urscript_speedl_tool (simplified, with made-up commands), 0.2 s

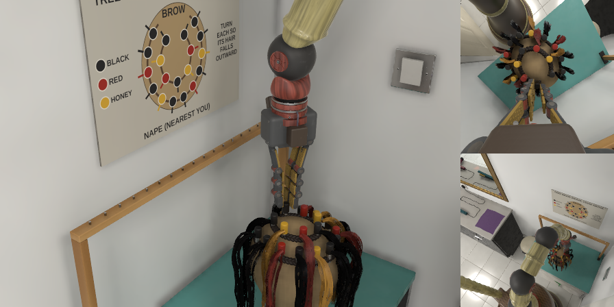R 105 531 871, 0 100 0, -95 1 -32, 12. Base. Camera 1543, 0 45 89, 100 0 0

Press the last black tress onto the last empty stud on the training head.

speedl(in_tool([0.002, 0.001, 0.022, 0.00, 0.00, 0.00]), a=5)
rq_move(255)
set_base([0.000, 0.000, 0.00])
